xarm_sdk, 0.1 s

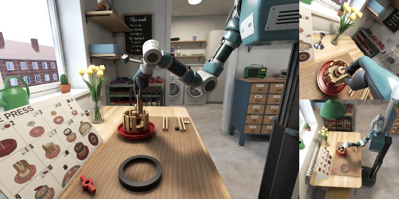R 511 -8 989, 3 -2 -100, 67 -75 4, 4, tips 14 36 124, 24 55 125, 6 56 125, -10 43 56, -22 42 51. Base. Camera 254 612 1136, 31 -92 -24, -95 -31 -1
arm.set_servo_cartesian([510.7, -7.8, 989.1, 177.8, -0.5, 41.7])
arm.set_gripper_position(36)
arm.move_thumb(14.3, 36.4, 124.1)
arm.move_index(23.9, 54.7, 125.5)
arm.move_middle(5.6, 56.3, 125.1)
arm.move_ring(-10.1, 43.3, 55.6)
arm.move_little(-22.0, 41.9, 50.7)
base.move(0.0, 0.0, 0.0)

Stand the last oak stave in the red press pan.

arm.set_servo_cartesian([510.8, -9.1, 980.8, 177.9, -0.5, 40.2])
arm.set_gripper_position(0)
arm.move_thumb(18.6, 63.5, 112.1)
arm.move_index(20.3, 39.5, 118.5)
arm.move_middle(4.9, 43.4, 118.1)
arm.move_ring(-10.4, 42.8, 55.6)
arm.move_little(-21.5, 41.5, 51.1)
base.move(0.1, 0.0, 0.0)
